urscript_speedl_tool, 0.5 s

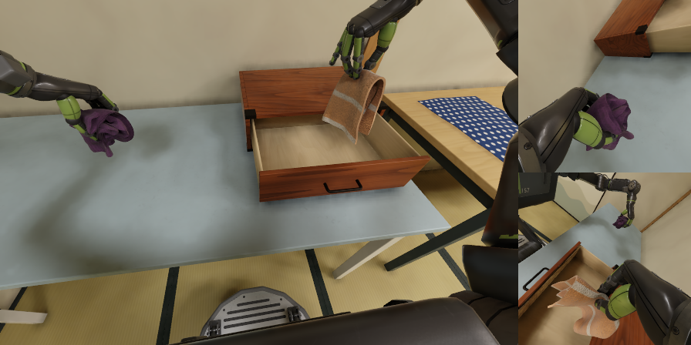R 220 169 446, 0 100 -1, -99 0 -14, 4, tips 15 27 124, 21 46 124, 4 47 126, -12 47 122, -27 88 110. L -367 264 365, 0 100 0, -38 0 -92, 37, tips 20 -20 125, 21 -72 125, 4 -72 125, -13 -72 122, -27 -74 109. Base. Head -8 49. Camera 465, 0 76 65, 100 0 0

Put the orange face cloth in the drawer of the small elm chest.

speedl(in_tool([0.001, -0.001, 0.000, 0.00, 0.00, 0.00]), a=5) # right
rq_move(255) # right
set_thumb([0.000, 0.000, 0.000]) # right
set_index([0.000, 0.000, 0.000]) # right
set_middle([0.000, 0.000, 0.000]) # right
set_ring([0.000, 0.000, 0.000]) # right
set_little([0.000, 0.000, 0.000]) # right
speedl(in_tool([0.001, 0.000, -0.001, 0.00, 0.00, 0.00]), a=5) # left
rq_move(163) # left
set_thumb([0.000, 0.000, 0.000]) # left
set_index([0.000, 0.000, 0.000]) # left
set_middle([0.000, 0.000, 0.000]) # left
set_ring([0.000, 0.000, 0.000]) # left
set_little([0.000, 0.000, 0.000]) # left
set_base([-0.002, -0.043, 0.000])
set_head([0.00, 0.00])
